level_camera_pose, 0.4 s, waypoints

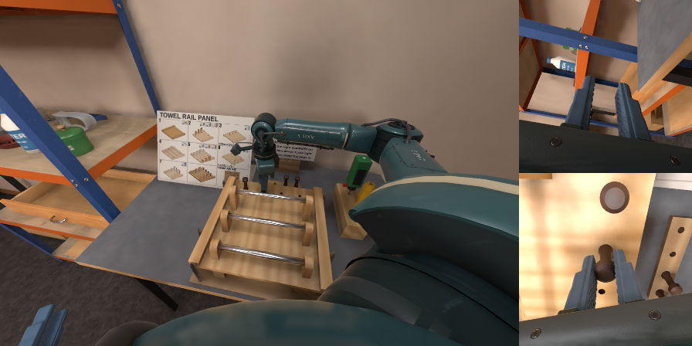R 13 415 436, 0 100 1, -13 -1 99, 19. L -399 427 81, -35 2 94, 2 100 -1, 24. Base. Head -35 40. Camera 539, 0 64 77, 100 0 0
R503604359500600501487499599019 L400607270465502594502600499024 B500500500 E500500

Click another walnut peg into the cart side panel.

R504597359500600501487499599037 E501500
